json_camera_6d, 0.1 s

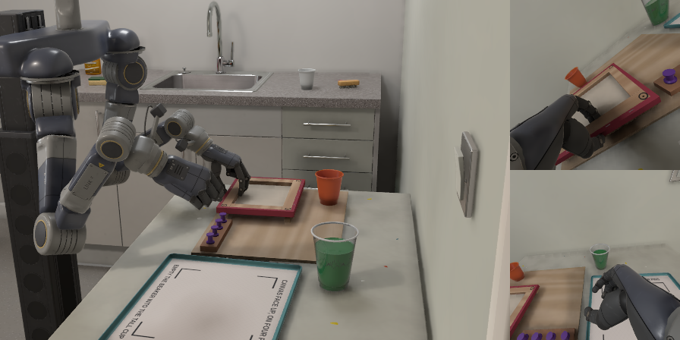R -97 54 1331, 32 52 79, 88 15 -46, 17, tips 15 24 124, 15 69 125, 6 43 75, -10 40 66, -22 39 60. L -64 59 1750, 18 95 27, -97 12 22, 27, tips 15 -29 124, 24 -70 126, 7 -70 126, -10 -43 56, -22 -42 51. Base. Camera 646, -2 -95 -31
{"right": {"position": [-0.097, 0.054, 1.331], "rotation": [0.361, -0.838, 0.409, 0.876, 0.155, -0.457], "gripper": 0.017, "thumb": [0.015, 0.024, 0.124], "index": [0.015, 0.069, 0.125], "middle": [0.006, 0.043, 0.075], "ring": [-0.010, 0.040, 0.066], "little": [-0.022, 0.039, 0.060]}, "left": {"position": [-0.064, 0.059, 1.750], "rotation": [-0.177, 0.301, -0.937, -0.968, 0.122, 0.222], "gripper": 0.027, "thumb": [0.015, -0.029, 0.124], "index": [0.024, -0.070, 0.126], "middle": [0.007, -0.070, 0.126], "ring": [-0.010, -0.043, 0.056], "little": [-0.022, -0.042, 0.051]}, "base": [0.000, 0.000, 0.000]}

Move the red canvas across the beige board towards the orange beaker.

{"right": {"position": [-0.098, 0.058, 1.351], "rotation": [0.441, -0.795, 0.416, 0.845, 0.212, -0.491], "gripper": 0.017, "thumb": [0.015, 0.024, 0.124], "index": [0.015, 0.069, 0.125], "middle": [0.006, 0.043, 0.075], "ring": [-0.010, 0.041, 0.066], "little": [-0.021, 0.039, 0.060]}, "left": {"position": [-0.063, 0.062, 1.750], "rotation": [-0.178, 0.301, -0.937, -0.968, 0.118, 0.221], "gripper": 0.029, "thumb": [0.015, -0.026, 0.124], "index": [0.024, -0.072, 0.126], "middle": [0.007, -0.072, 0.126], "ring": [-0.011, -0.042, 0.056], "little": [-0.022, -0.042, 0.051]}, "base": [0.000, 0.000, 0.000]}
